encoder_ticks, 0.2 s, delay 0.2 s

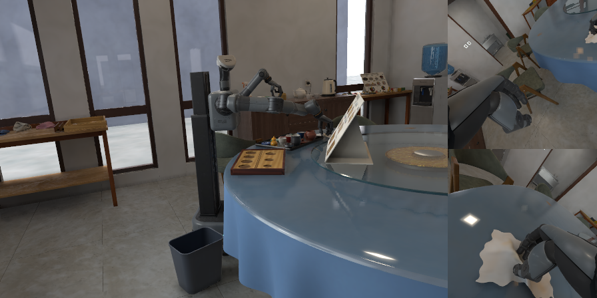R joints 82 29 -84 77 60 -52 53, 692 64 777, 0 0 -100, 92 40 0, 19, tips 16 26 124, 25 64 124, 6 60 124, -13 40 67. L joints -17 68 60 117 80 -100 10, 374 554 1000, 0 0 -100, -99 -11 0, 22, tips 17 -28 123, 25 -66 125, 6 -66 124, -13 -40 67. Torso joints 480. Base. Camera 412 -2116 1212, -18 96 -23, 98 17 -7
2984,2381,1098,2920,2729,1461,2653,19,16,26,124,25,64,124,6,60,124,-13,40,67,1849,2824,2730,3385,2963,911,2161,22,17,-28,123,25,-66,125,6,-66,124,-13,-40,67,480,0,0,2048

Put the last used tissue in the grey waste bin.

2982,2380,1096,2918,2725,1464,2654,5,17,34,124,25,57,124,6,52,125,-13,40,67,1850,2826,2728,3383,2963,912,2161,22,17,-28,123,25,-66,125,6,-67,124,-13,-40,67,480,0,0,2048
